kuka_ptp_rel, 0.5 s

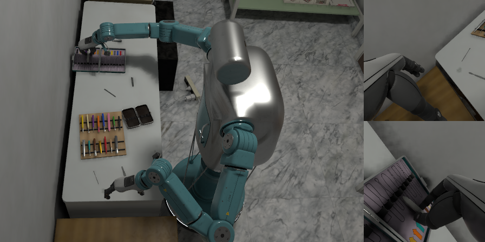R joints 59 47 -44 64 38 -56 10, 645 -488 200, -2 -29 -96, 100 -5 0, 1, tips 15 35 124, 16 58 125, 6 44 72. L joints 34 60 -12 131 51 -91 40, 465 322 334, 0 0 -100, -100 0 0, 96, tips 15 12 123, 21 -106 124, 4 -106 125. Torso joints 255. Base. Camera 471 874 1598, -15 -56 -82, -99 9 13

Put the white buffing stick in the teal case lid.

R: PTP_REL {A1 -0.10, A2 0.20, A3 -0.01, A4 0.50, A5 0.59, A6 0.17, A7 -0.86}
R: GRIP(0.0)
